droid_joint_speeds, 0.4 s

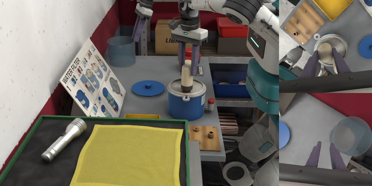R joints 116 56 -121 60 -67 71 -19, 605 -485 944, 32 10 -94, 30 -95 0, 28. L joints 131 12 -111 97 129 -77 121, 391 13 987, 0 0 -100, 75 -66 0, 43. Torso joints 282. Base. Camera 539 1204 1535, 3 -88 -47, -100 -2 -3

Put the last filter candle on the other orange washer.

[0.00, 0.00, 0.00, 0.00, 0.00, 0.00, 0.00, 0.78, -0.03, 0.00, -0.02, 0.02, -0.03, 0.04, 0.02, 0.70, 0.000, 0.000, 0.000, 0.000]
